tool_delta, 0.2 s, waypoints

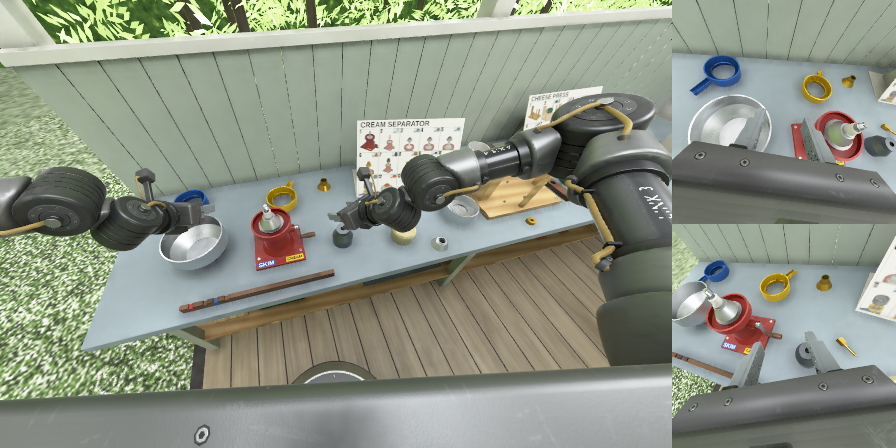R 15 465 419, -50 64 58, 76 0 65, 58. L -363 440 403, 0 64 77, 100 0 1, 50. Base. Camera 1449, 0 78 62, 100 0 0

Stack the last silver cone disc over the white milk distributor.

R438577459477500518500 L500501500499500501500 B500500500
